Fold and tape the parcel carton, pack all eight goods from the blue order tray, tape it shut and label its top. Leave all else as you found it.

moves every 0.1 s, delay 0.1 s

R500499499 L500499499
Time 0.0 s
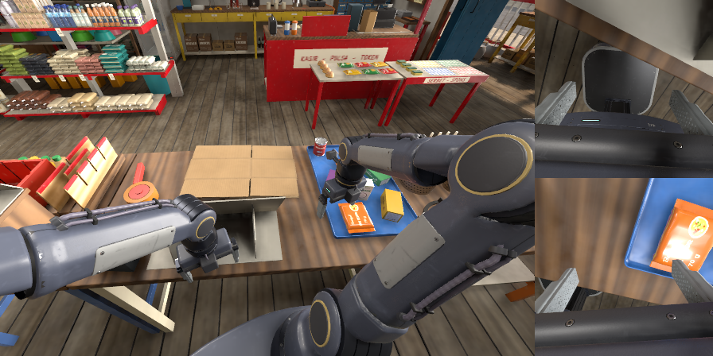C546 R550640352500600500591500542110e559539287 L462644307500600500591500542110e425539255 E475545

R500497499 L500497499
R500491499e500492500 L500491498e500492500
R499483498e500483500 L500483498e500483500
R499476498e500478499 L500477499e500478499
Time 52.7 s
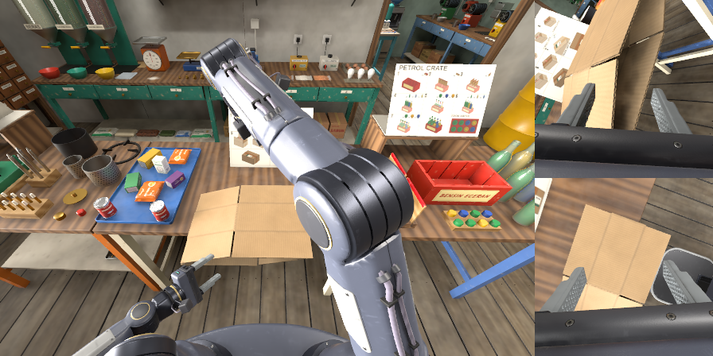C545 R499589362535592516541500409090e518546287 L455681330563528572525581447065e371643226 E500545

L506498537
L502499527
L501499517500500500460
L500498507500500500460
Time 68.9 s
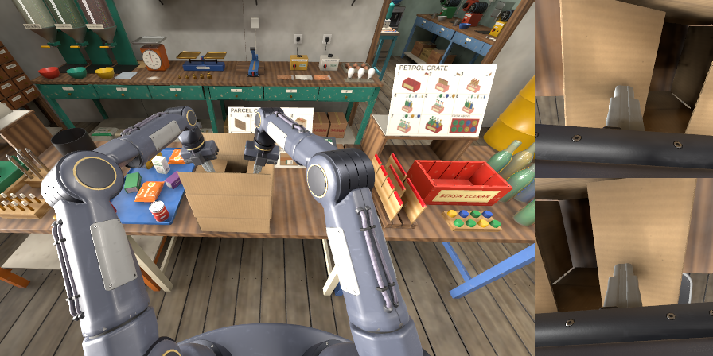C545 R487641392481598504598519498000e528569318 L446641393520598504598480498000e418570315 E500545

R517521499500500483500 L485520499500500517500
R518518499500500484500 L483517499501500517500
R519515499500500485500 L483513499501500515500
R518511499500500487500 L483510499500500512500
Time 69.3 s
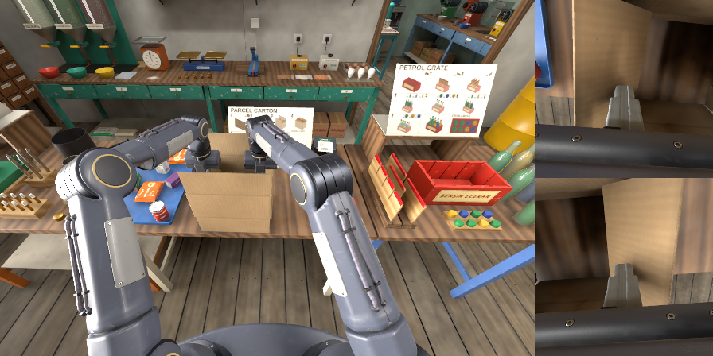C545 R492649392503600504600497499000e521573319 L441649393497600505600503497000e423569317 E500545

R516507499500500491500 L484507499500499509500
R511504499500500495500 L489504499500499506500
R506502499 L495501498
R499499499500500502500 L502498498500500498500
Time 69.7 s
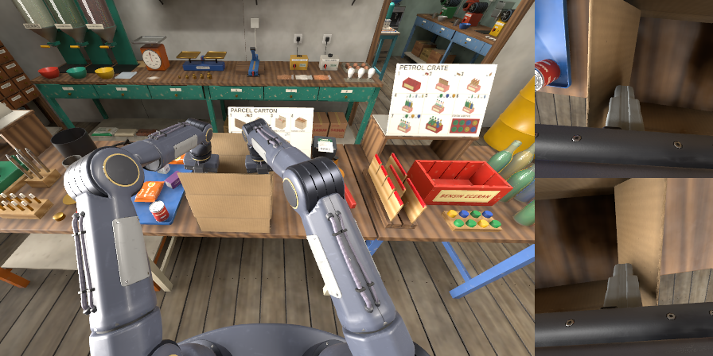C545 R496651392514599504599486499000e518576319 L437651393488599505599513498000e426570318 E500545

R493496499500500506500 L508495499500500495500
R489491499500500510500 L512491499500500491500
R486487499500500513500 L515486499500500488500
R488482499501500514500 L513481499500499486500
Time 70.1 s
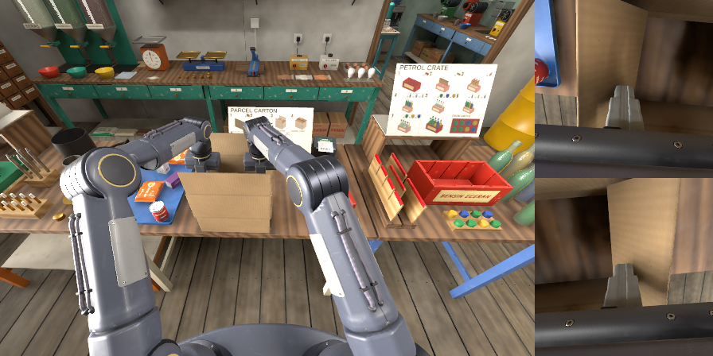C545 R493649392506600504600494499000e520574319 L440649393495600504600505497000e425569317 E500545

R491478499500500514500 L511477499501499486500
R495477499500500513500 L507477499500500487500
R498476499500500512500 L504476499500500488500
R502470499500500509500 L499470499500500491500
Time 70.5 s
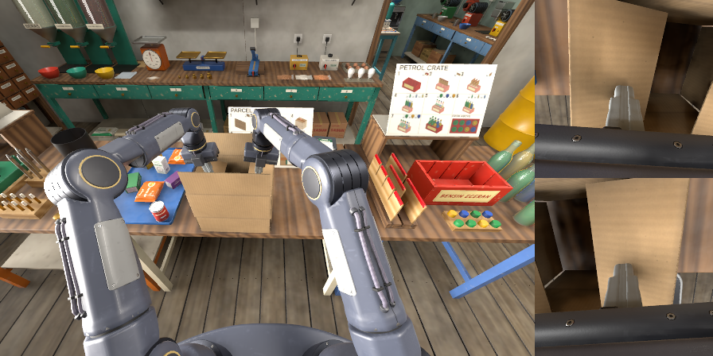C545 R488641392486599504599514499000e526570318 L445641393515599504599485498000e420569315 E500545

R505465499500500506500 L496465498500500494500
R505475499 L497475498
R503491498500500501500 L499491499500500499500
hold
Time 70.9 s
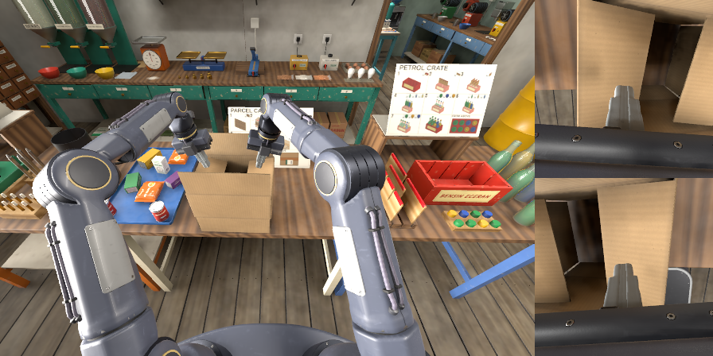C545 R489629392477597504597523498000e531566317 L444629393524597504597476498000e418567313 E500545

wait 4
R501500498
hold
hold
hold
R502476499501501502500 L500483500503499498500
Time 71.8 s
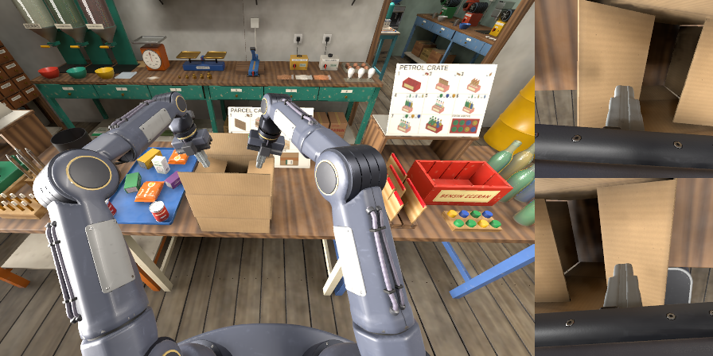C545 R489629392476597504597524498000e532566316 L444629393525597504597476498000e418567313 E500545

R503452498501501504500 L499467501506498497500
R503441494501500505500 L498458501508497496500
R499448488501500505500 L500460503508497496500
R488464474501501505500 L503464508508497495500
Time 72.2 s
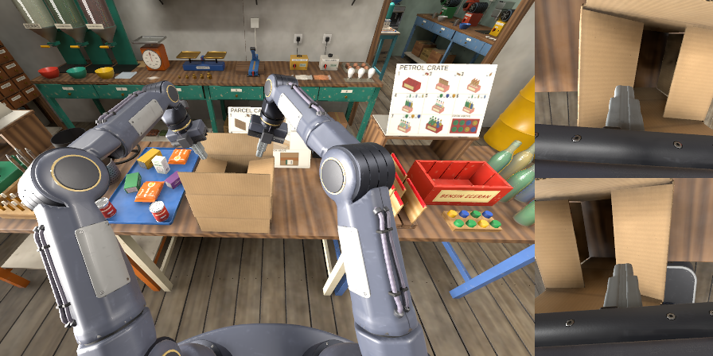C545 R490613391472596506596528498000e533563314 L443618394528595512596472498000e417563309 E500545

R478482459501501505500 L508470512508497495500
R472493451501500505500 L514477519508497496500
R471499451501500505500 L520484525508497496500
R471504452501500504500e503479467 L524494530508497496500
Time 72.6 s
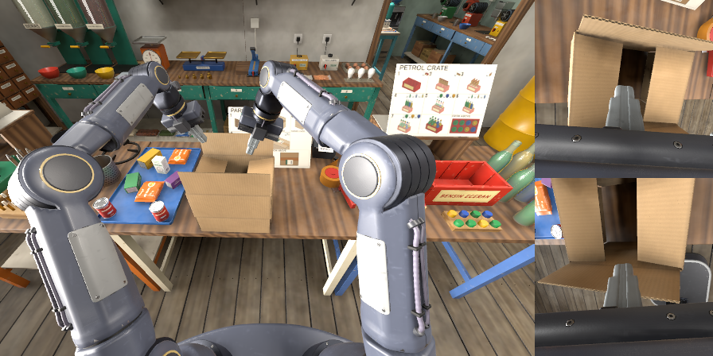C545 R482603377465593508594535498000e537550302 L446605400533591524594466499000e418562308 E500545

R472509453501501504500 L526500532508497496500
R477523465501501505500 L525504530508497496500
R483539479501500505500 L524508529508497496500
R488551491501500505500 L523514526509497496500
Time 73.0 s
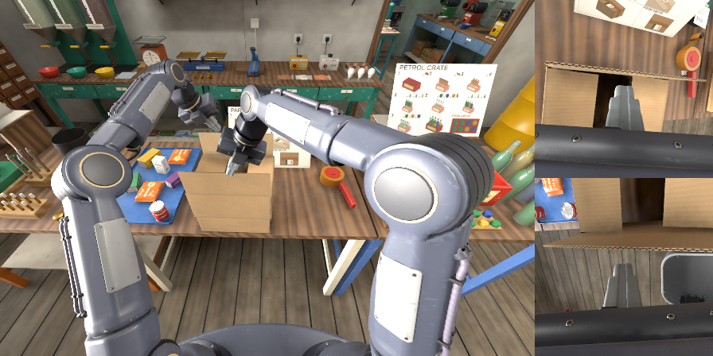C545 R470608359459591510591541497000e539543290 L456604413537586535592460499000e424567316 E500545

R493552500501500504500 L521519521509497496500
R498531508500500503500 L516525513508497496500e490507501
R500511511 L511530503507497496500
R500499509 L505520480503499497500
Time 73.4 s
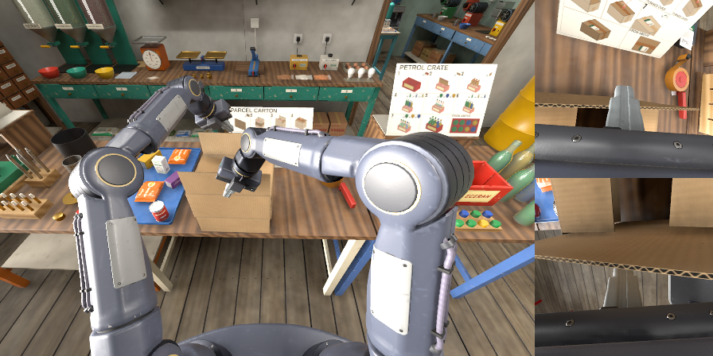C545 R466627358454588510589546498000e537546294 L465612422540579546589455498000e425571318 E500545

L502511459497502499500
L501515457494504500500
L501518465493504500500
L501521473493504500500
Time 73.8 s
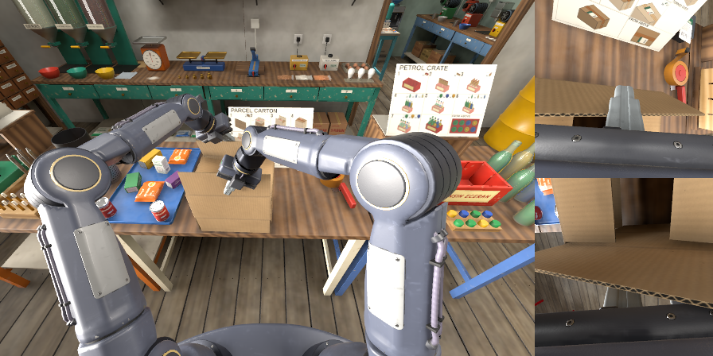C545 R466627361454588510588547498000e537547297 L465617411543577547588453497000e417564310 E500545

L501523476493504500500
L501527480493504501500
L501527485493503501500
L501527489493503501500
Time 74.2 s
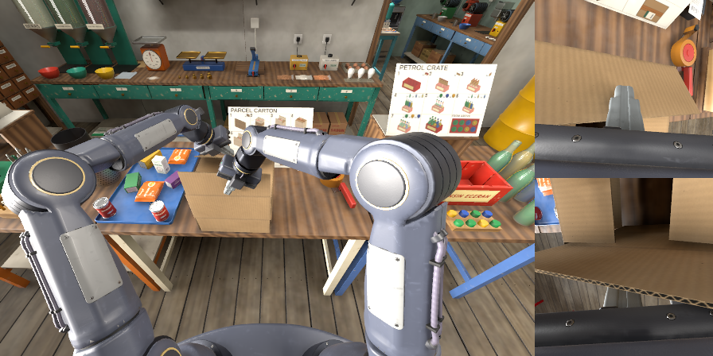C545 R466627361454588510588547498000e537547297 L465625402545581538588453497000e414563307 E500545

R503496498 L501524493494503500500
R509481495 L501520496496503500500
R514468495 L501514497
R512474509 L501508497
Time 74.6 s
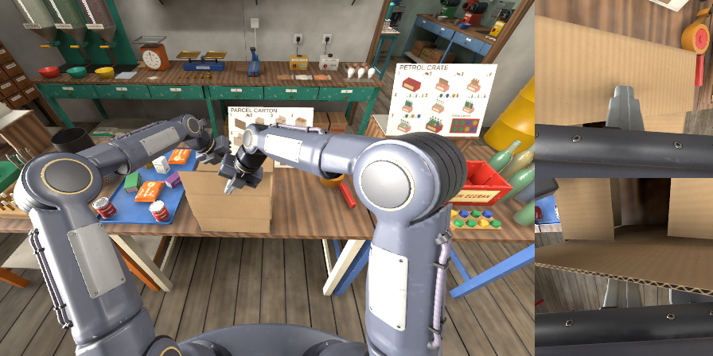C545 R467624360454588510588547498000e539546295 L465634400546583530588452497000e413567310 E500545

R506491525 L501506497499500500500
R502505531
R502510532
R504514530
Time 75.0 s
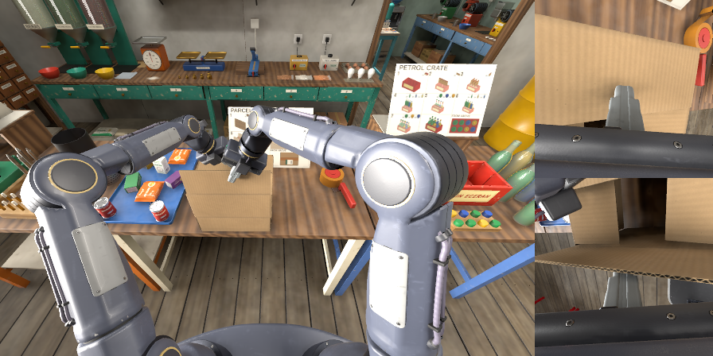C545 R469619367454588508589546498000e539548298 L465635401546584529588453499000e414568312 E500545

R502519524
R502523518
R502529514 L502504496
R502530507
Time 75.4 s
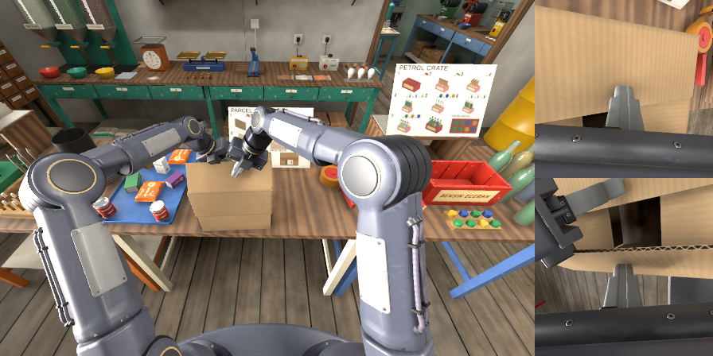C545 R470625377453588510588547498000e536553306 L465636400546584530588452498000e413568311 E500545

R502532503
R503535501499501498500
R503533500
R503527500
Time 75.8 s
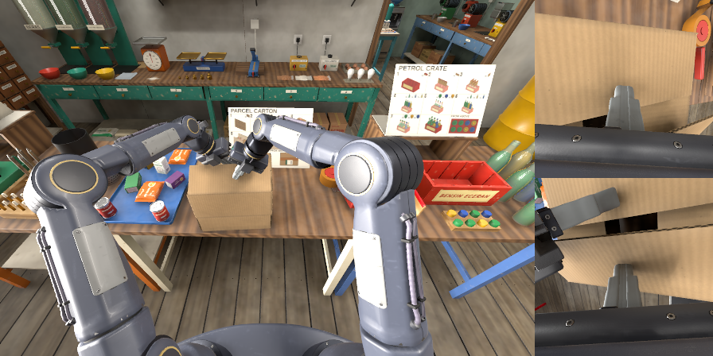C545 R470630380452587512587549499000e536555309 L465636400548583527587451494000e412570313 E500545

R501509497 L500503499501497502500
hold
hold
R505485492 L496483499
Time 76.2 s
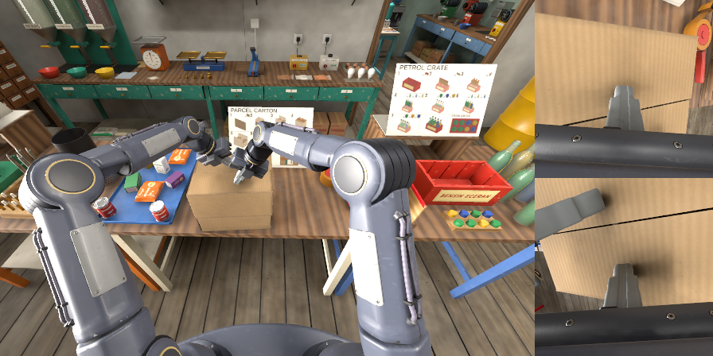C545 R470635380453587512588548498000e536557310 L465635400547584529588452496000e413568311 E500545

R511465488498501499500 L492462498501501501500
R519454487496508499500 L492448494508512504500
R525457490493516499500 L495452487514523507500
R535468495489525499500 L499466486513522506500
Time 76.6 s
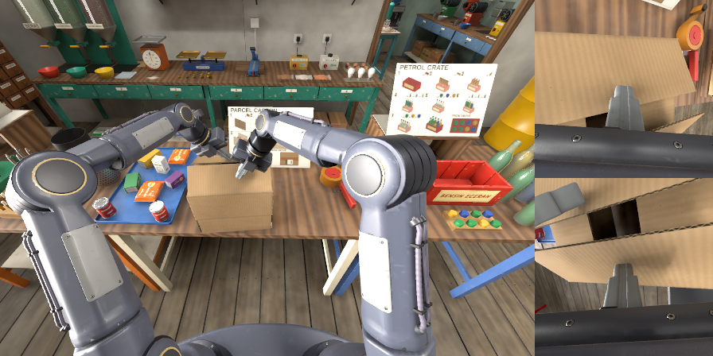C545 R474624376454588511588547492000e538552303 L463623399547583529588454489000e413564307 E500545

R545480500486532499540 L502482486509515504500
R551490503485535500540 L505491486506511503500
R551496505487535500540 L504492486506509502500
R552498505488535500540 L504492486506509502500
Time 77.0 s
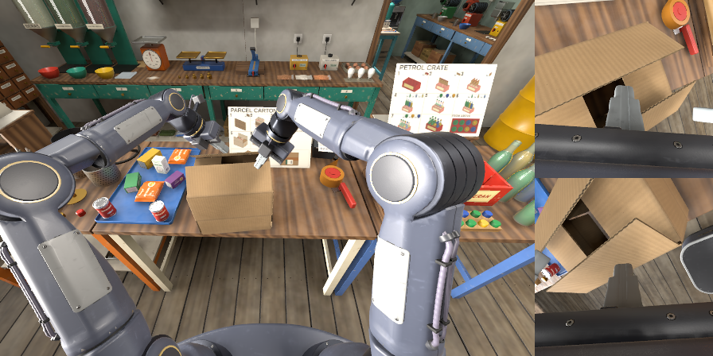C545 R492614376460591513575540448000e543546296 L463613393548582530585465460000e410560301 E500545

R552498505488535500538 L504493486506509502540
R551499506489535500500e502498497 L504494486505509503540
R553499507490537500500 L505495485505510503540e494498492
R553498506491537501500 L506495484506510502540
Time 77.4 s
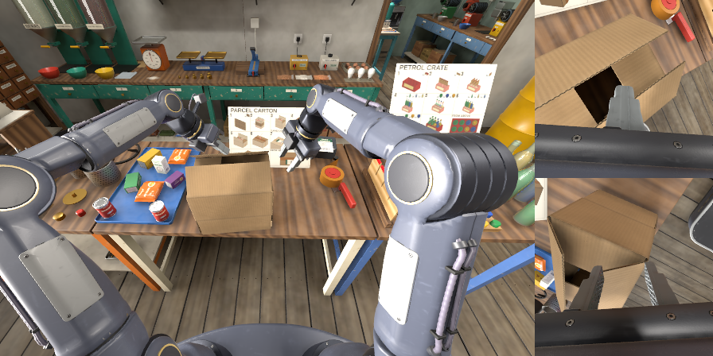C545 R513614379468593516538528412050e546544294 L464610388550581530580471447000e408557296 E500545

R552498505492537501500 L505497484506510502540
R551499506492537501500 L505497484506509502540
R551499506493537501500 L506497484505509502540
R553499506494537501500 L505497484505510503538
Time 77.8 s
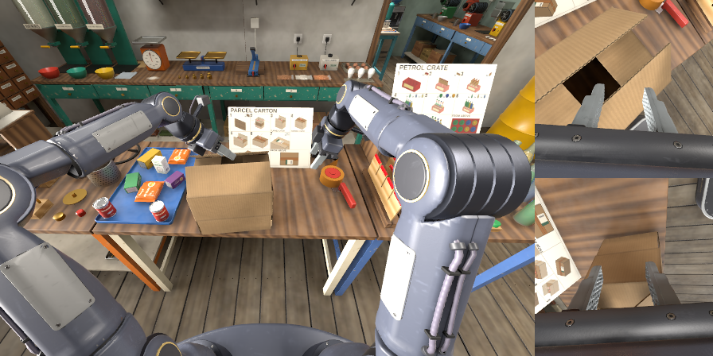C545 R535613382476595519485516402050e548544294 L467609382551580530572479434052e406556292 E500545

R553499506495537502500 L506497484506510503500
R553499506495538502500 L506497484506509502500
R553498506496538502500 L505497484506509502500
R551498505497537502500 L505497484505509503500
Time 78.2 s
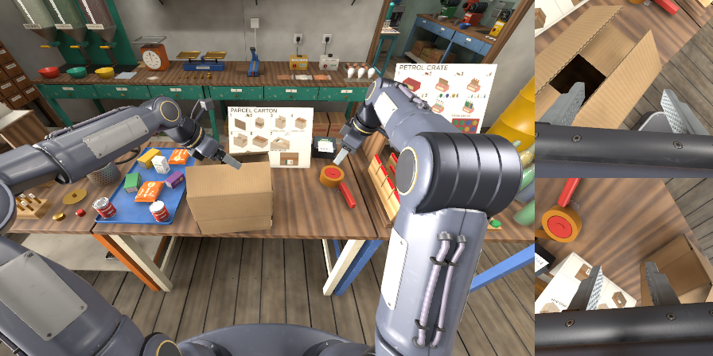C545 R558613385485596522434506425050e550546296 L469608375552580530562488423090e405554287 E500545

R552498505498537503500 L505497484505510503500
R552499506499538503500 L506497484506510502500
R548499506500535502500 L505497486506509502500
R531499503500523501500 L503498490
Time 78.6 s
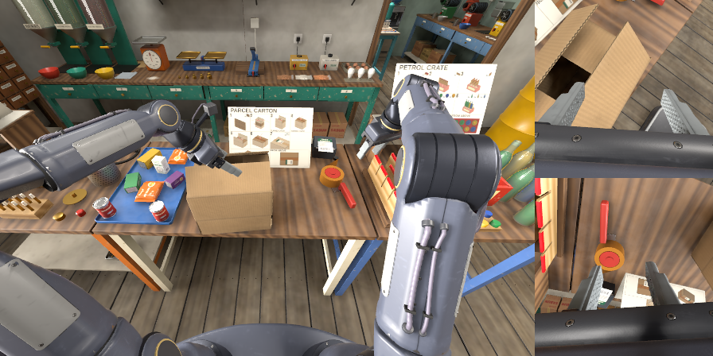C545 R580612388493597524405501470050e553550302 L471607369554579529551497414090e404552283 E500545

hold
hold
hold
R500499498
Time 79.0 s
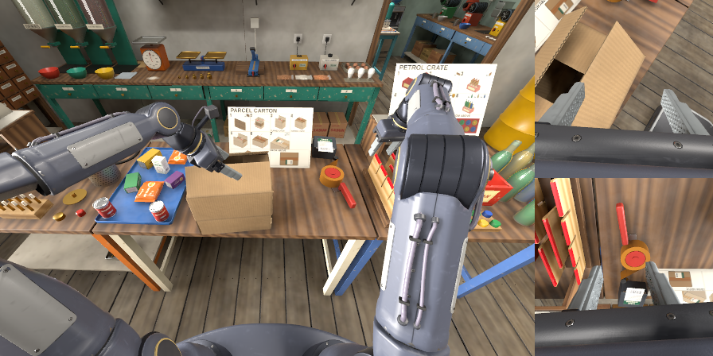C545 R588612389497597525400500490050e554552304 L472607367554579529547500412090e404551281 E500545

hold
B504502500
B515507500
B529513500
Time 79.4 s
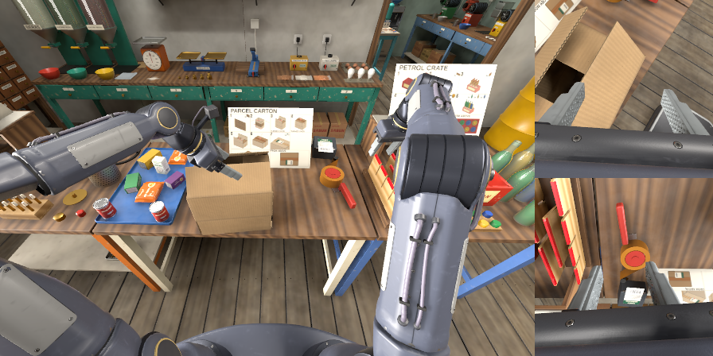C545 R588612390497597525401500490050e554552305 L472606367554579529547500412090e403551281 E500545

B537517500
B536516500
L499499498500501500500 B527512500
hold
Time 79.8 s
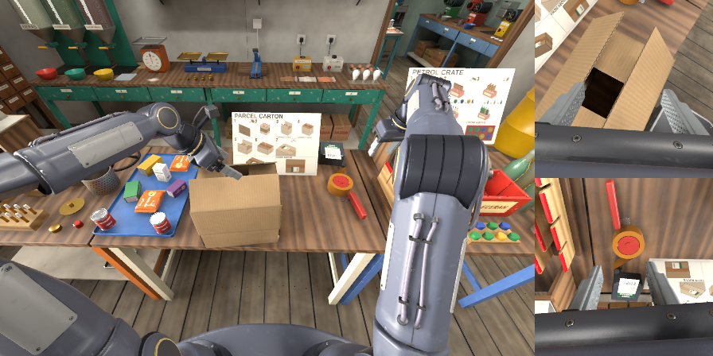C545 R588613389497597525401500490050e555552304 L472607367554579528547499412090e404551280 E500545

hold
L503497494
hold
hold
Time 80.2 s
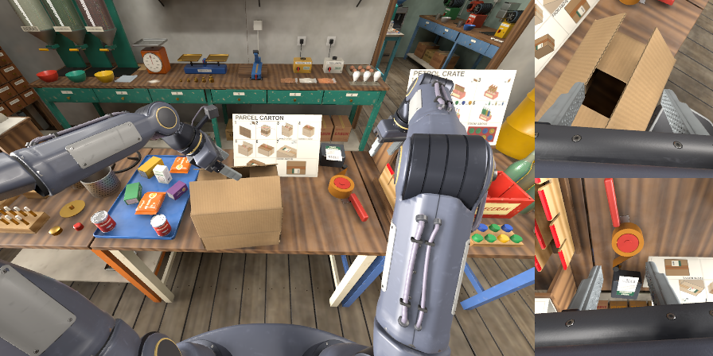C545 R588612389497597525401500490050e554551304 L472606367554579529547500412090e403551281 E500545

hold
hold
hold
hold
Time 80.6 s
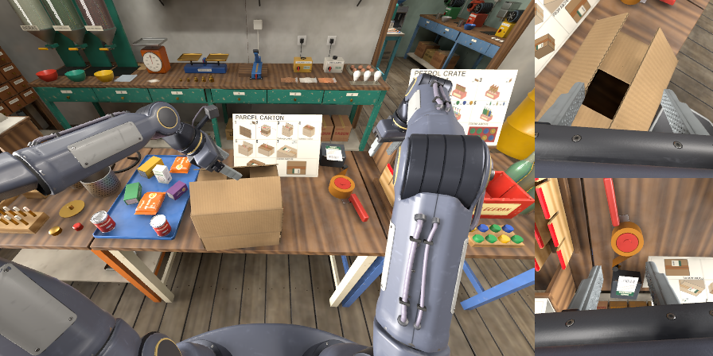C545 R588612389497597525401500490050e554552304 L472607367554579528547500412090e404551281 E500545

hold
R503522505500499500500
R507544511
R509555514500499500500
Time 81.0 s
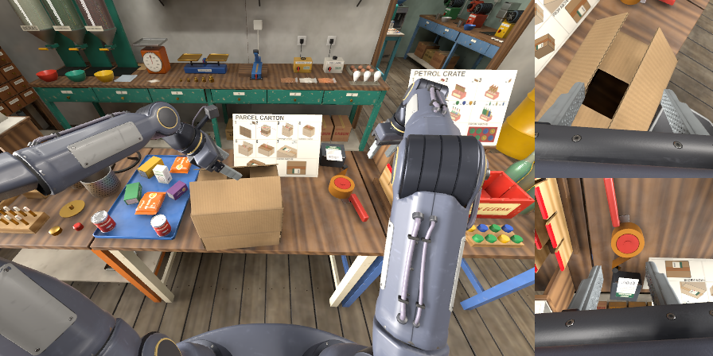C545 R589618391497597525401500489050e555553306 L472606367554579528547500412090e404551281 E500545

R508555513500498500500
R507554511501498500500
R507554510501498500500
R505555507
